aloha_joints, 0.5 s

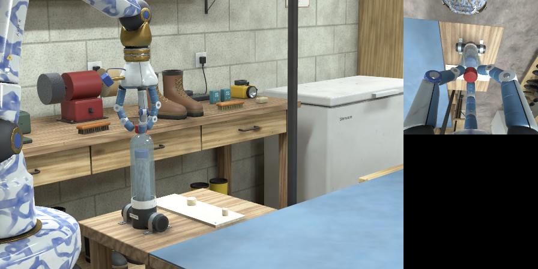R joints -40 14 -29 104 7 64 -58, 462 103 244, 1 0 -100, 42 91 0, 28, tips 0 -21 147, 20 11 146, -19 11 147. Torso joints 574. Base. Camera -404 -1121 515, 64 74 -19, 76 -66 -2
[-0.690, 0.238, -0.511, 1.817, 0.129, 1.111, -1.008, 0.20, 0.000, -0.021, 0.147, 0.020, 0.011, 0.146, -0.019, 0.011, 0.147, 0.574, 0.000, 0.000, 0.000]

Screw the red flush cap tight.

[-0.750, 0.249, -0.581, 1.815, 0.144, 1.114, -0.421, 0.00, 0.000, 0.001, 0.134, -0.008, -0.004, 0.129, 0.009, -0.005, 0.128, 0.574, 0.000, 0.000, 0.000]
